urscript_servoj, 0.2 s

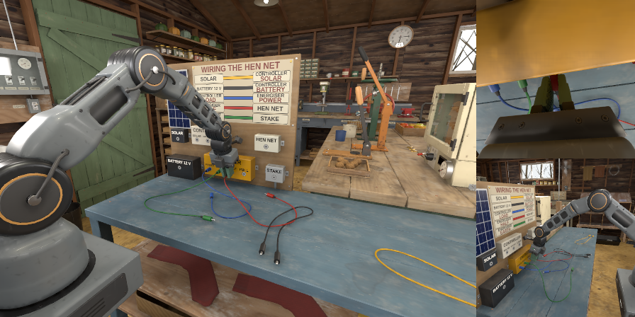R joints 6 45 82 3 34 -7, 657 -57 73, 33 -1 -95, -2 -100 0, 12. Torso joints 485. Base. Camera -89 -457 375, 87 41 -28, 43 -90 -1
servoj([0.1034, 0.7887, 1.4265, 0.0487, 0.5948, -0.1239])
rq_move(221)
set_torso([0.485])
set_base([0.000, 0.000, 0.0000])

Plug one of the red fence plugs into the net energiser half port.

servoj([0.1029, 0.8123, 1.3842, 0.0468, 0.6128, -0.1215])
rq_move(254)
set_base([0.000, 0.000, 0.0001])
